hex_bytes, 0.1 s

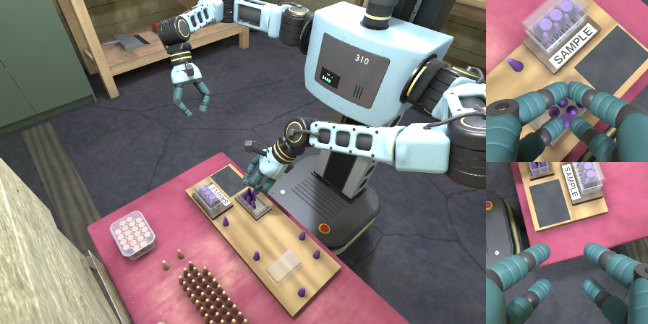R -143 506 679, 21 87 -46, -91 0 -41, 28, tips 19 -22 131, 19 22 131, -19 22 131, -19 -23 131. L 27 594 473, -50 86 5, 10 0 100, 0, tips 19 7 130, 19 -6 130, -19 -10 131, -19 10 131. Base. Camera 710, 0 73 68, 100 0 0

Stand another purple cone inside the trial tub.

800800800800800800BFA800800800800800800800800800800800800800800800800800800FF5800800800800800800800800800800800800800800800
